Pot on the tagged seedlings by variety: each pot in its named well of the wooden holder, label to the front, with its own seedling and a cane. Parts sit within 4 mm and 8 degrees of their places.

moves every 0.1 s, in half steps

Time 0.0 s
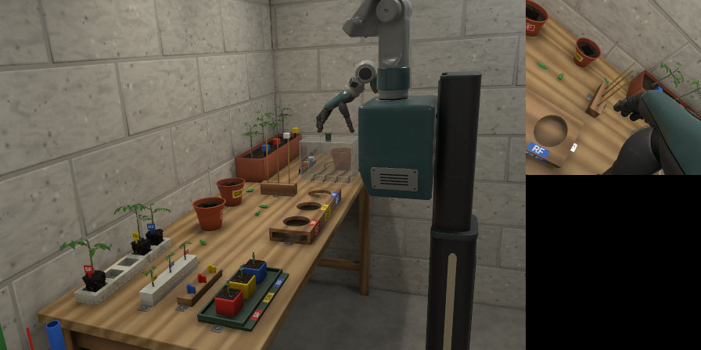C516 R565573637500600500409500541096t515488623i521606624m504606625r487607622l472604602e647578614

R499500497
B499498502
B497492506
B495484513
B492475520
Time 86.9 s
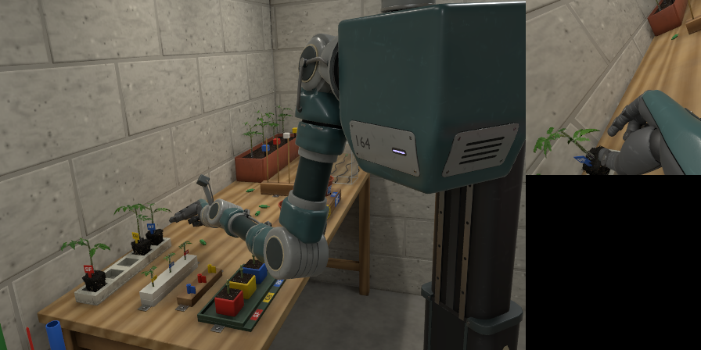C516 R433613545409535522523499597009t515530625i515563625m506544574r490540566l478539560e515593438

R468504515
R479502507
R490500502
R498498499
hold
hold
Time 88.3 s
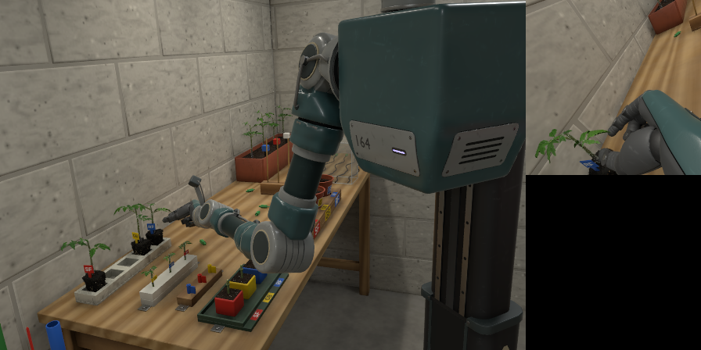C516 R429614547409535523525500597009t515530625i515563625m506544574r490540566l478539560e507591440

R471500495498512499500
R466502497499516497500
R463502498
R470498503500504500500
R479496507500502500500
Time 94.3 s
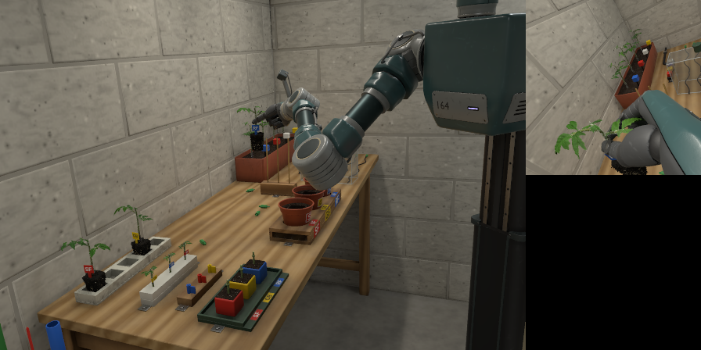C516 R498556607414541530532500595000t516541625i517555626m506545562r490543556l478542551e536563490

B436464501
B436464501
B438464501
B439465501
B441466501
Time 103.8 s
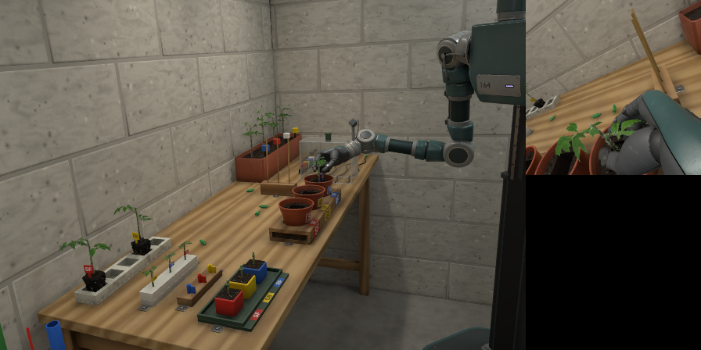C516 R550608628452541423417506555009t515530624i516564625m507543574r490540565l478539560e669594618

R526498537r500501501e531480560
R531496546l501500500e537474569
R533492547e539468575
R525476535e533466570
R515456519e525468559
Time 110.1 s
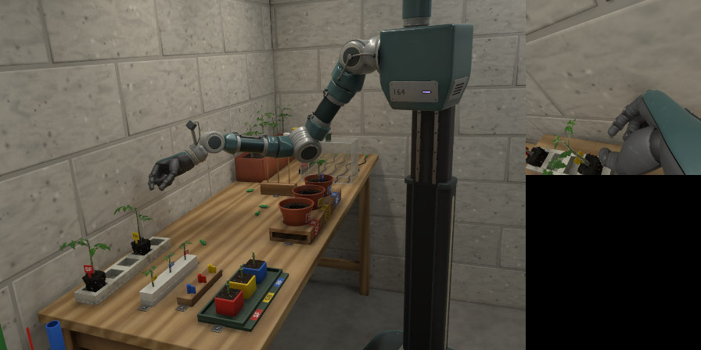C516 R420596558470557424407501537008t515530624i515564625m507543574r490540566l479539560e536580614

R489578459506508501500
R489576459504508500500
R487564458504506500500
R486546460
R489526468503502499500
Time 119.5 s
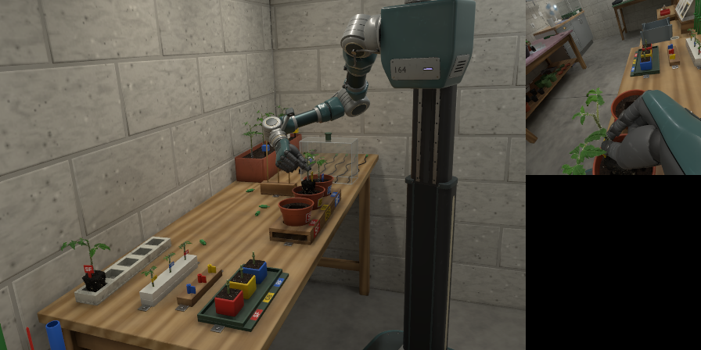C516 R535598597573559465456501410000t516540625i517554626m507545563r490543556l478541551e585550654

R499538497
R501536498
R502528496
R501520498
R501516498
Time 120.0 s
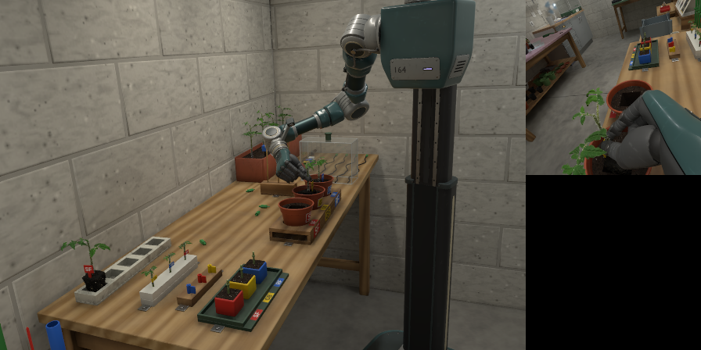C516 R535606597573559466456502410000t516540625i517554626m507545563r490543556l478541551e584553652

R501514498
R499508497
hold
hold
hold
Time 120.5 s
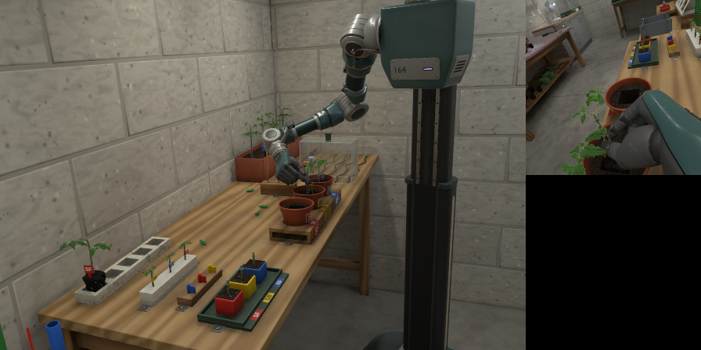C516 R535607597573560466456502410000t516540625i517554626m507545563r490543556l478541551e584553651

hold
hold
R500500496
hold
hold
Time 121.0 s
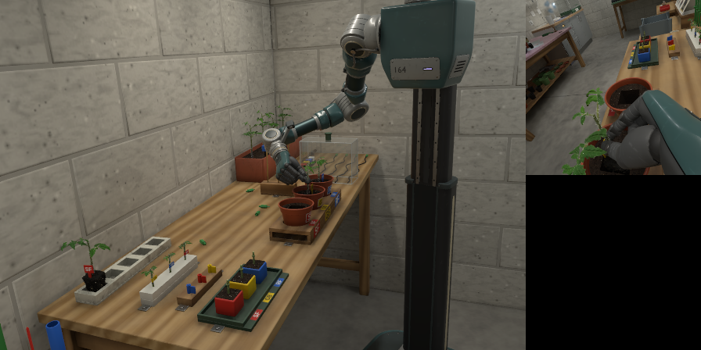C516 R535607596573560466456502410000t516540625i517554626m507545563r490543556l478541551e584553651

hold
Rt501504499i500495499
Rt499500500i500499500
Rt500499500i500501500
Rt500499500i500501500
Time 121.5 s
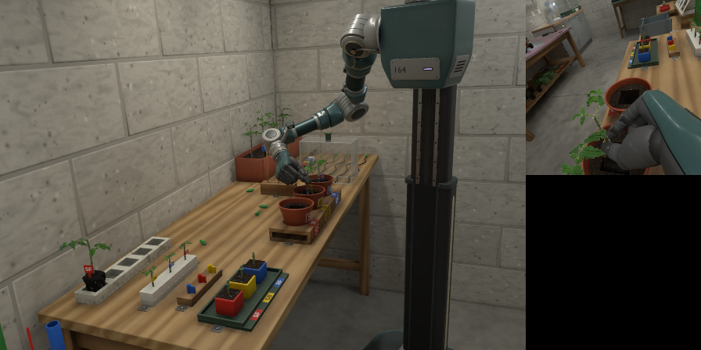C516 R535607596573560466456502410000t515539625i517556626m507545563r490543556l478541551e584553651

Rt501498499i500502499
Rt501497499i500503499
Rt500492500i499508500m500499504r500498503l500499502
Ri499507500r500497504l501498505
Rt499495500m500499507r500498506l500499504
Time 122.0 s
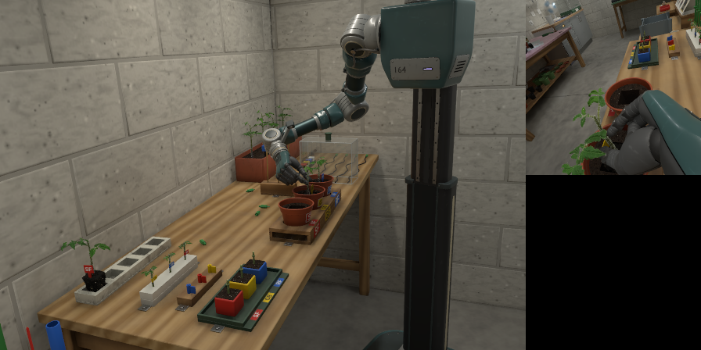C516 R535607596573560466456502410007t516531625i516563626m507544566r490541560l478540555e584553651

Rm500500505
Rl500500502
Rm500500502r500500502
R496500500m500500502r500500502l501500502
R487498505i499500500m499500502r500500502
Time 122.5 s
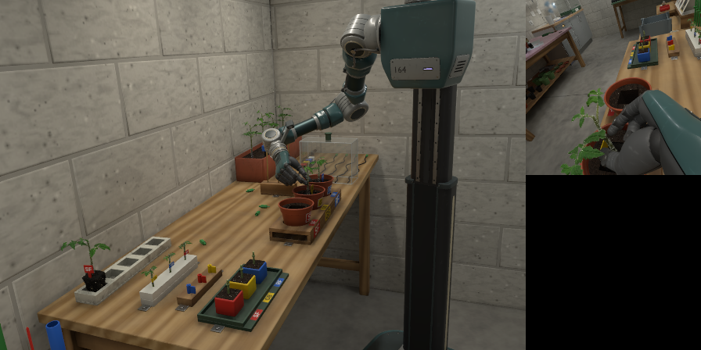C516 R534607597573560466456502410008t515530624i516564625m507543572r490540564l478540558e583553651

R475494510m499500502r500500502l501500502
R464490514m500500502
R455482518r500500501
R446472520
R439476519499500502500
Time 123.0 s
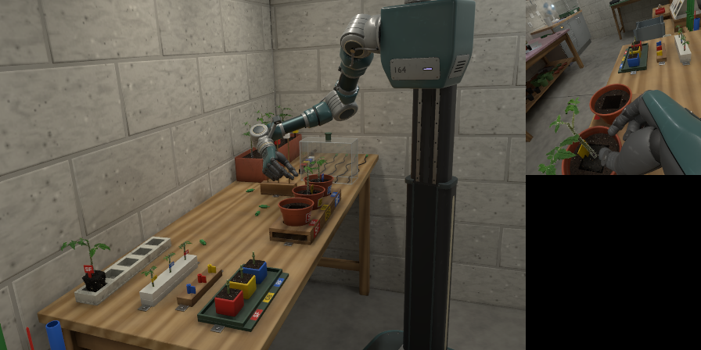C516 R522603602573560465456502410008t515530624i515564626m507543574r490540566l479540559e574553652

R432488520
R439496515
R458498508
R479500506
R495500502
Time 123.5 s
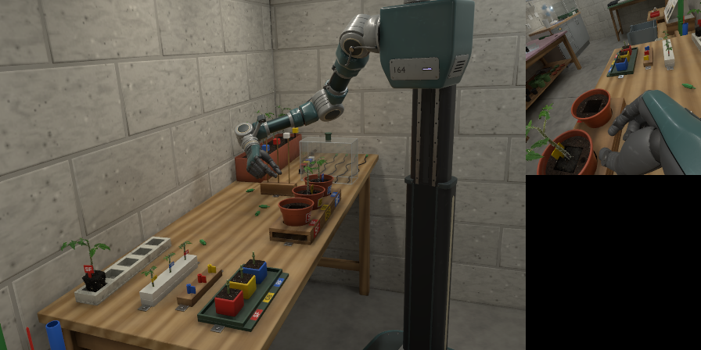C516 R510602605572560465456501410008t515530624i515564626m507543574r490540566l479540559e562552651

hold
hold
B502501500
B509504500
B520508500
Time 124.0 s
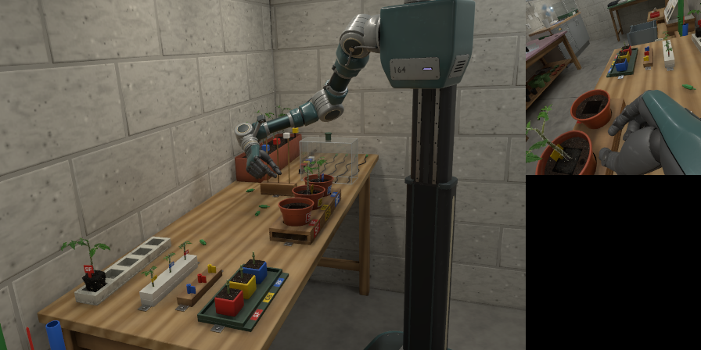C516 R509602604572560465456501410008t515530624i515564626m507543574r490540566l479540559e561552649

B531512500
B540515500
B547518500
B552520500
B556522501
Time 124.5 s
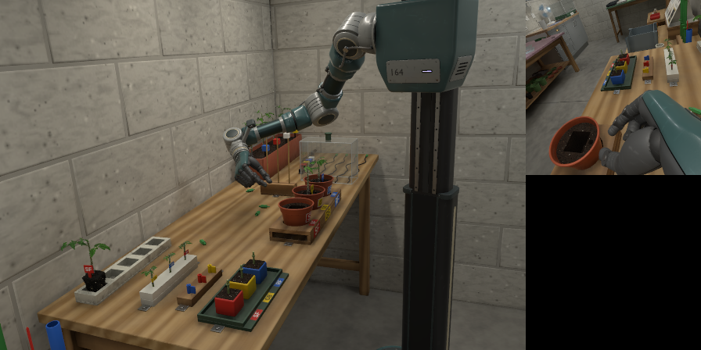C516 R500602579572560465456501410008t515530624i515564626m507543574r490540566l479540559e553552627

B558523501
B558523500
B556521500
B553520500
B548518500
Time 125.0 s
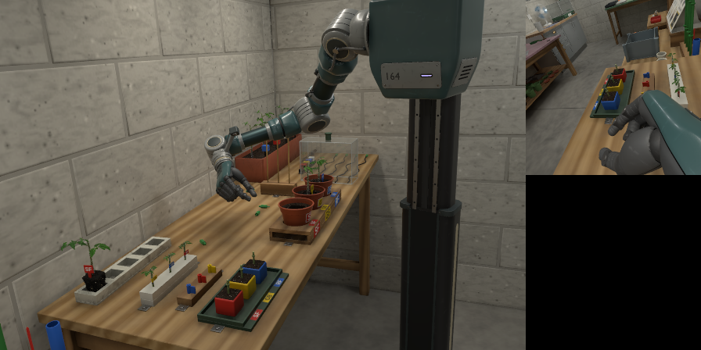C516 R488602548572560465456501410008t515530624i515564626m507543574r490540566l479540559e541552596

B540516500
B532512500
B522509500
B512505500
hold
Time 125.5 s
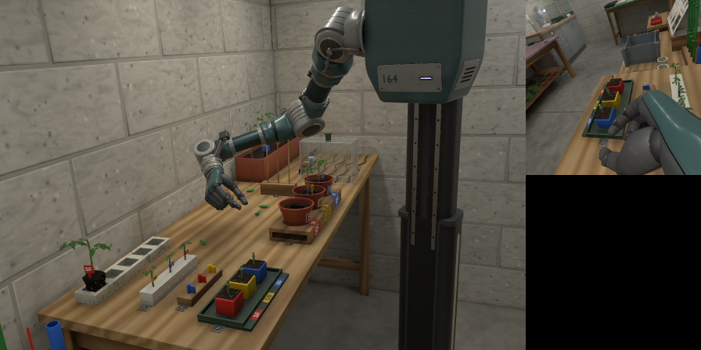C516 R483602534572560466456501410008t515530624i515564626m507543574r490540566l479540559e535552580

hold
hold
hold
hold
B500500500
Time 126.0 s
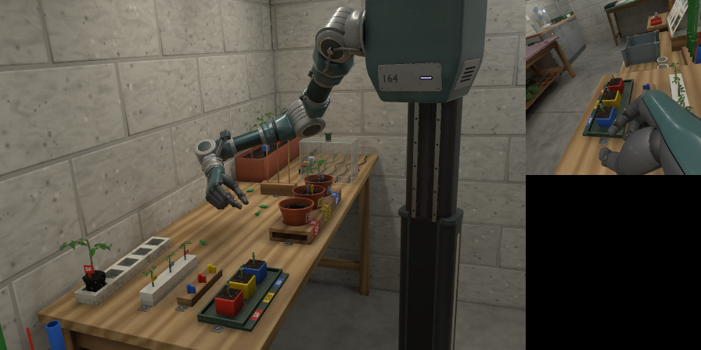C516 R484602535572560465456501410008t515530624i515564626m507543574r490540566l479540559e536552581

R501508498e494508499
R502522501e494522499
R503536499e495536497
R501548498e494544495
R501550498e494546495
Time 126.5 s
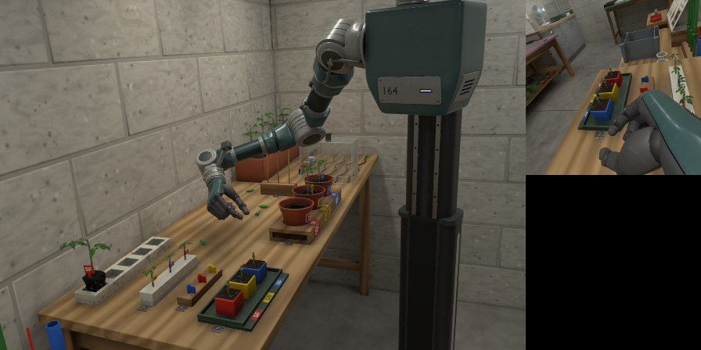C516 R484611535572560465456501410008t515530624i515564626m507543574r490540566l479540559e535559580

R501546498e495542497
R504538497e496540500
R503538499e496540500
R501538498e496540500
R501536498e496540500
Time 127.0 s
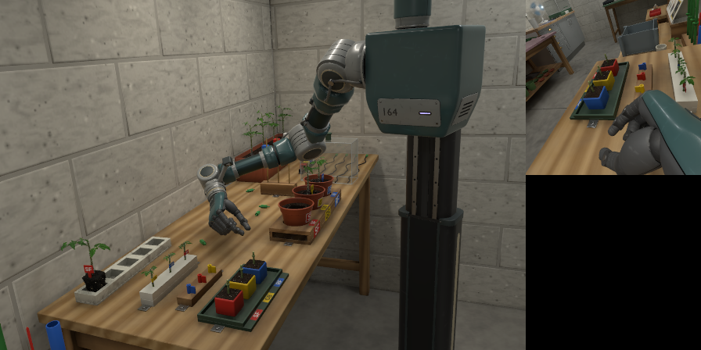C516 R484622535572560465456501410008t515530624i515564626m507543574r490540566l479540559e535570580

R501524498e498534504
hold
hold
hold
hold
hold
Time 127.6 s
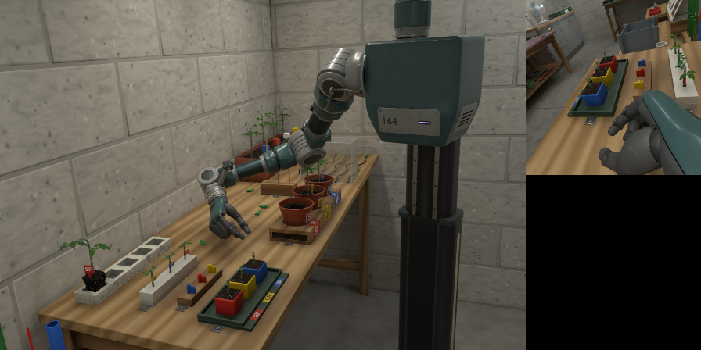C516 R484624535572560465456501410008t515530624i515564626m507543574r490540566l479540559e536574581

R493496496500502500500
R481492497500504500500
R462484497498510499500
R443478494496514498500
R425470490496520498500
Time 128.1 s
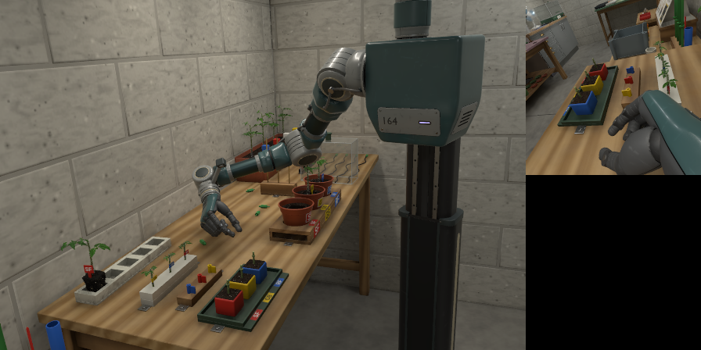C516 R476621534570559460450500413008t515530624i515564626m507543574r490540566l479540559e531574579

R413466491496526498500
R409464491495532497500
R409464491495534497500
R412466488495534497500
R416472485493534496500
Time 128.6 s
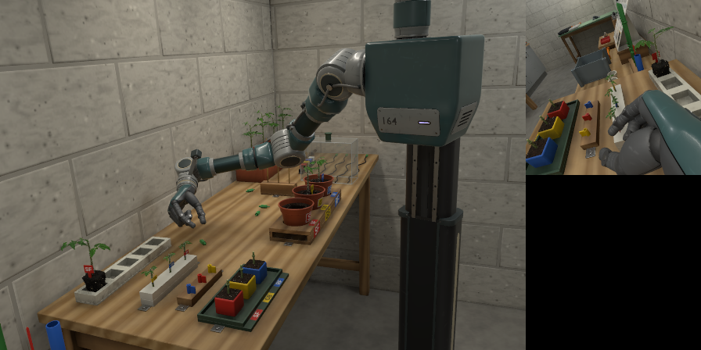C516 R450612531557555439428498431008t515530624i515564626m507543574r490540566l479540559e519574574

R418478480493536496500
R421484475495536497500
R426492468495534497500
R428496465495534497500
R430502461495534496500
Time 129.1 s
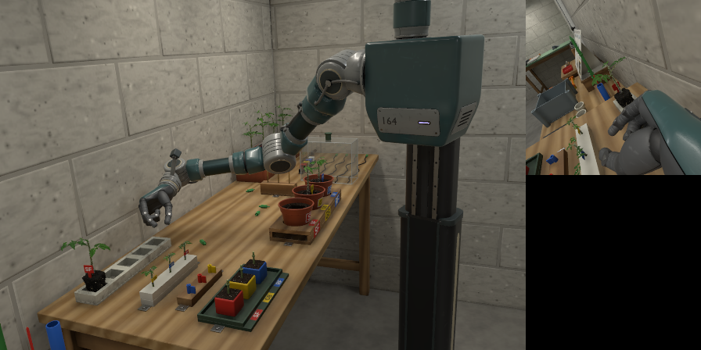C516 R427608523536549421410498457008t515530624i515564626m507543574r490540566l479540559e512576567

R433506456495532497500e477510469
R434512452495530497500e477508464
R437514451496530498500
R438514450496528498500
R438514450496526498500
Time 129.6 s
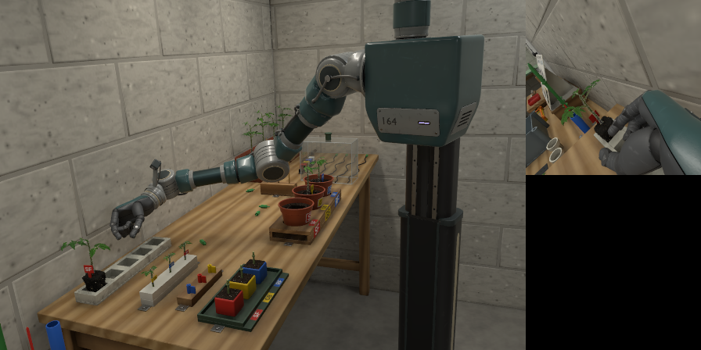C516 R408611510514544411401499484008t515530624i515564626m507543574r490540566l479540559e506579557

R442512454496522498500
R450510460498518499500
R465508472498512499500
R481504484
R495500493500502500500
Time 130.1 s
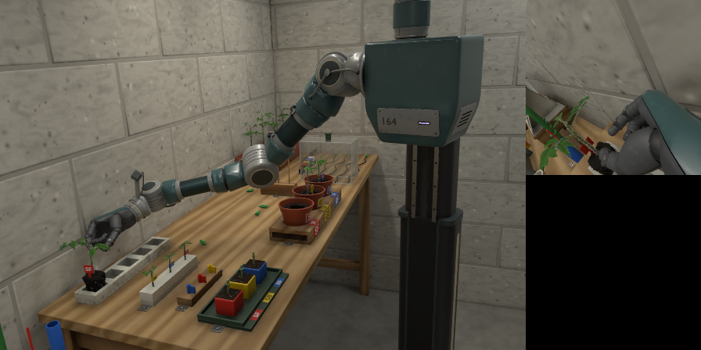C516 R395614501503542409400500497008t515530624i515564626m507543574r490540566l479540559e499578546

hold
hold
R504498500
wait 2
R504496500
R506496501
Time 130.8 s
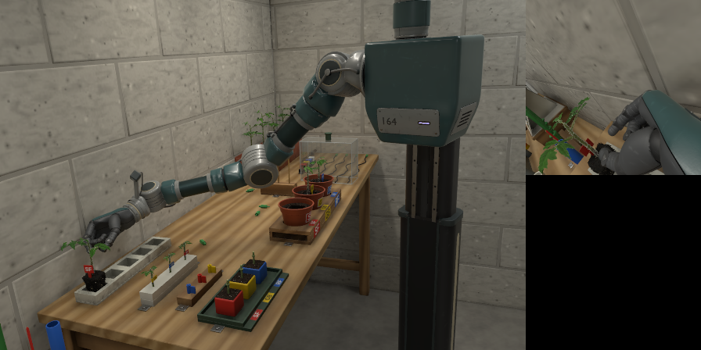C516 R395614501503542409400500497008t515530624i515564626m507543574r490540566l479540559e499578546

hold
hold
hold
R504496493500502500500
R504496482
R505498471502502501500
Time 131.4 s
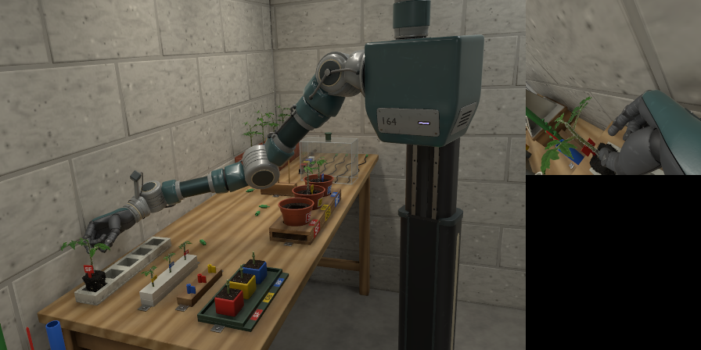C516 R395614499502542409400501498008t515530624i515564626m507543574r490540566l479540559e500579546

R504498464502504501500
R505496462
R505496467
R503496475
R503498481
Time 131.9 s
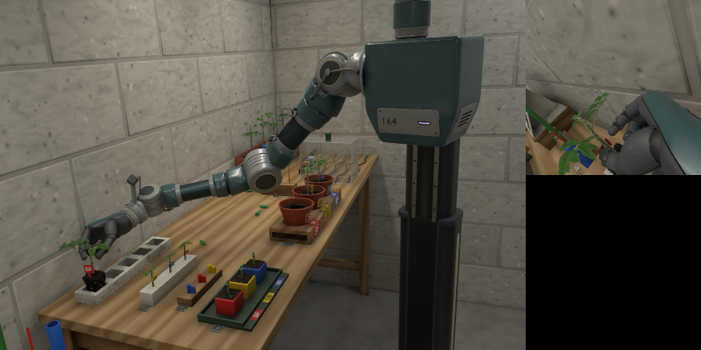C516 R395614490500543410400500500008t515530624i515564626m507543574r490540566l479540559e501581543

R503496490
hold
R504498500
hold
R504498500t500502500i501497500
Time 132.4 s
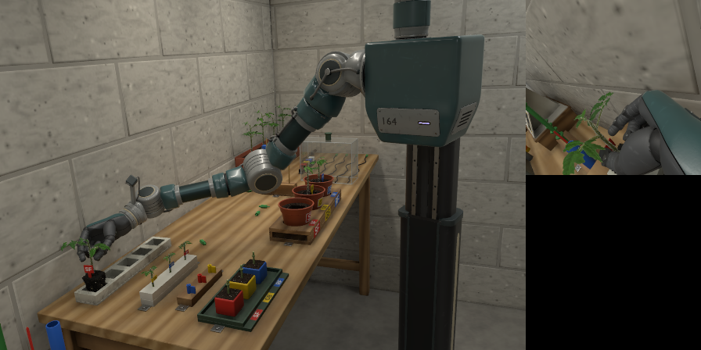C516 R395614489500543410400500500008t515530624i515564626m507543574r490540566l479540559e501581543

Rt500504500i501495500
Ri501495500
Rt500504500i500495500
Rt500503500i500495500
Rt500503500i501494500
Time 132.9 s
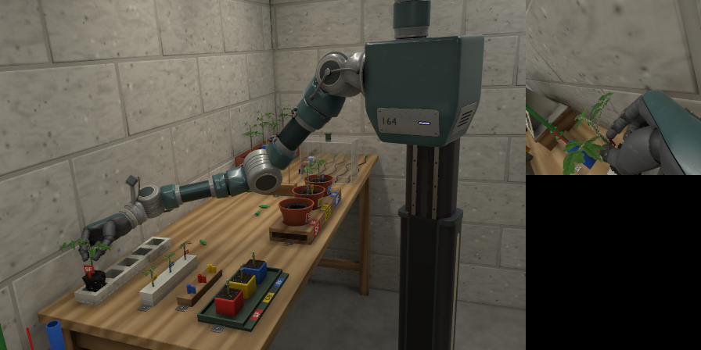C516 R395614489500543410400500500000t515535624i516557626m507543574r490540566l479540559e501581543

Rt500504500i501494500
Ri501495499
Rt499500500i500497499
Rt500504498i501494498m500500499r500500499
Rt500509497i501491497m500500497r500500497l500500497
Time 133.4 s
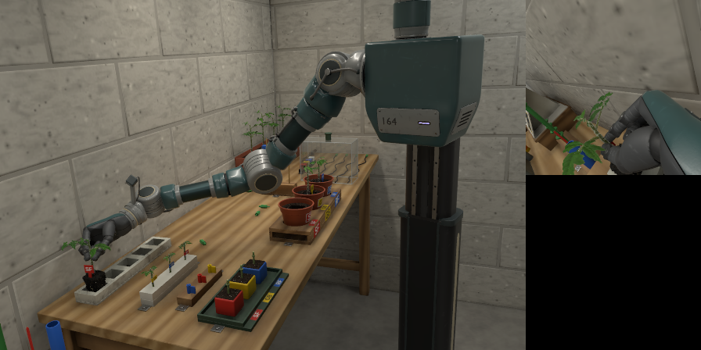C516 R395614489500543410400500500000t515537624i517552626m507543573r490540565l479540559e501581543

Rt501509497
Rm500500497r500500497
Rm500500497r500500497l501501498
Rm500500497l501501498
Rm500500497r500500497l501501498
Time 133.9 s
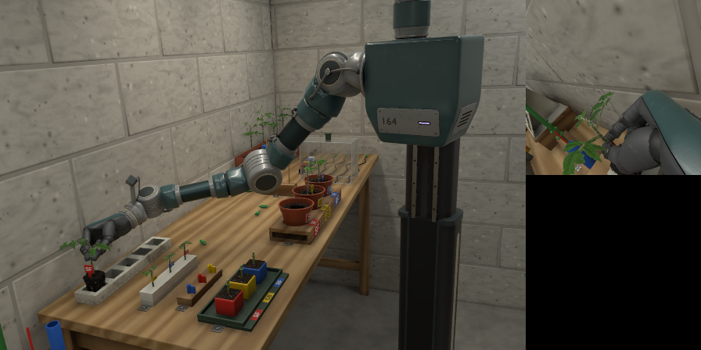C516 R395614489500543410400500500000t515538624i516552626m507543568r490540561l479541555e501581543

Rm500500497l500500498
R504496500m500500497r500501497l500500498
R504488500e496488498
R504474502m500501498r500501498l500501498e495472497
R502458501e495458497
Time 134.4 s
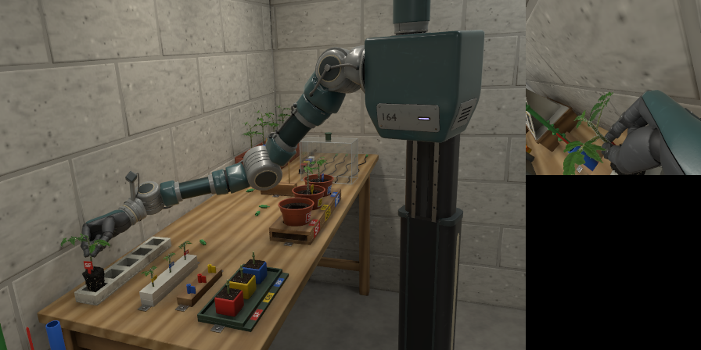C516 R395610489500543410400500500000t515538624i516552626m507544564r490541557l478541552e501579543

R504446500e496454500
R504444500m500501499r500501499e497454501
R504450500e496454500
R503456499e495456496
R503456499e494456495
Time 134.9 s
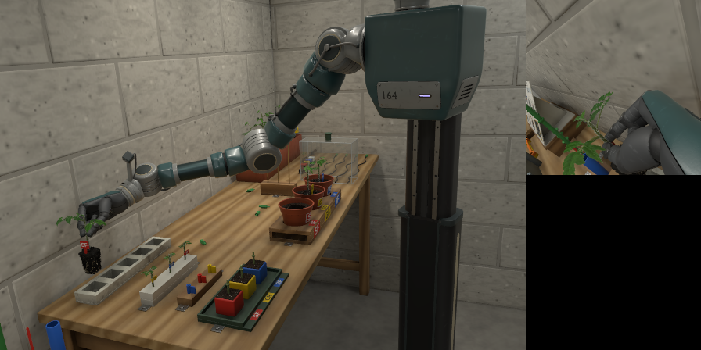C516 R395597489500543410400500500000t515538624i516552626m507545563r490542556l478542551e501567544

R503456499e495456496
R504462500e495458493
R504478500e495466488
hold
hold
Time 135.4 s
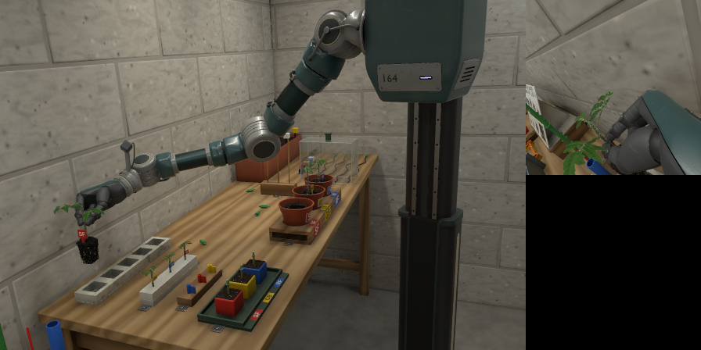C516 R395592489500543410400500500000t515538624i516552626m507545563r490542556l478542551e501559543

hold
hold
hold
B498499500
B490497500
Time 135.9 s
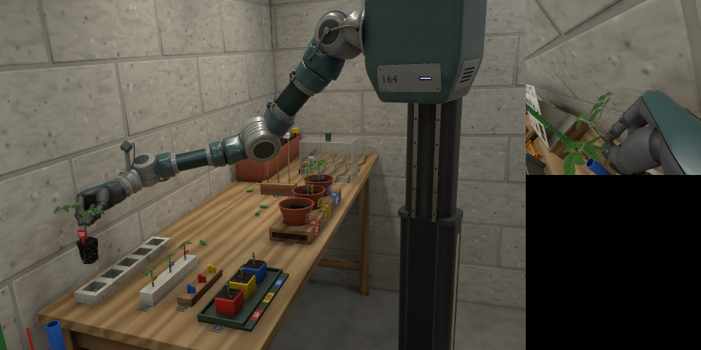C516 R395592489500543410400500500000t515538624i516552626m507545563r490542556l478542551e501559543

B479494500
B468491499
B459487499
B451485499
B445483500
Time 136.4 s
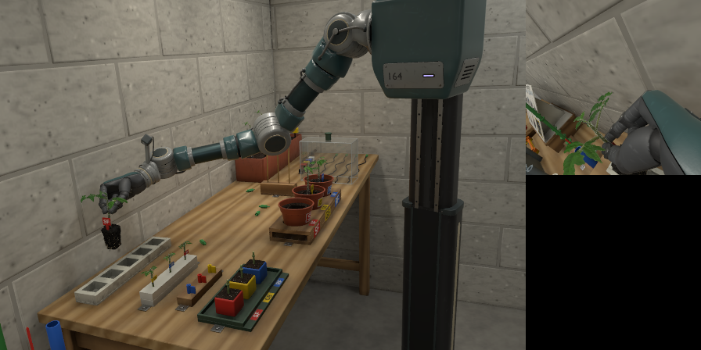C516 R404591510500543410400500500000t515538624i516552626m507545563r490542556l478542551e509559561

B440482499
B437481499
B437481499
B438481500
B441482500
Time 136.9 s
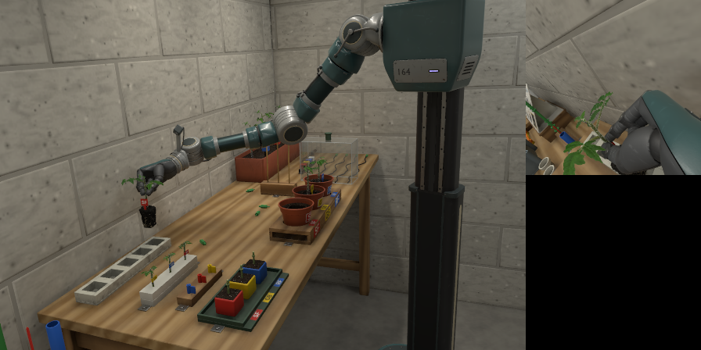C516 R419591542500543410400500500000t515538624i516552626m507545563r490542556l478542551e524559593

B446484500
B453486499
B461488499
B470490500
B480494500
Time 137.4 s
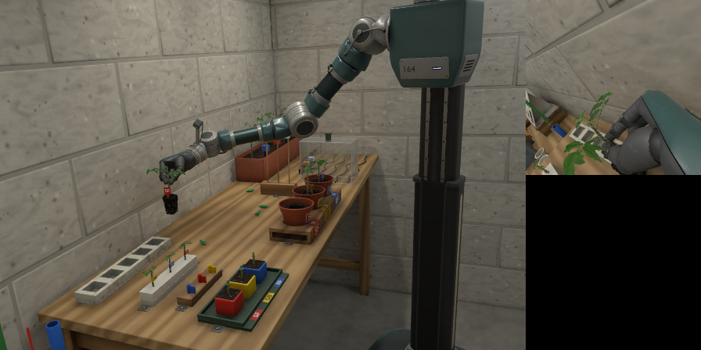C516 R429591564499543410400500501000t515538624i516552626m507545563r490542556l478542551e534559616

B490497500
hold
hold
hold
hold
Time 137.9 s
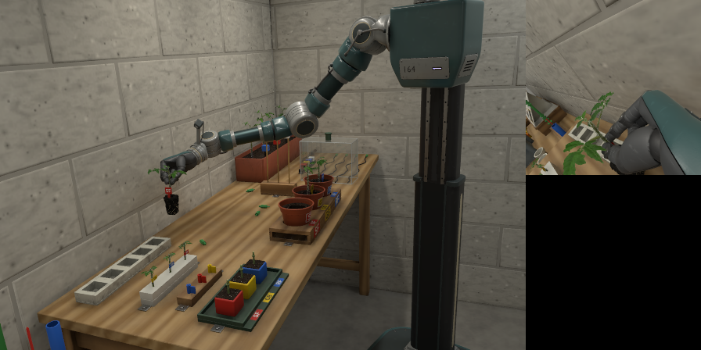C516 R429592564500543410400500501000t515538624i516552626m507545563r490542556l478542551e535559618

hold
hold
hold
hold
R513494500500498500500
